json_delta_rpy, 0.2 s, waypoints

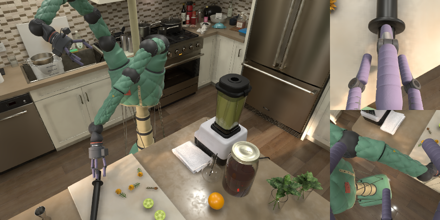R 491 -100 571, 4 83 -55, 96 11 24, 102. L 773 -29 50, 68 19 -71, 58 -73 35, 48. Camera 1417 452 1013, -78 -14 -61, -16 99 -2

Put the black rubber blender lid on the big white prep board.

{"right": {"position": {"x": -0.2, "y": 0.0, "z": 0.1}, "rotation": {"roll": -0.1, "pitch": -0.1, "yaw": 0.0}}, "left": {"position": {"x": 0.0, "y": 0.0, "z": 0.8}}}
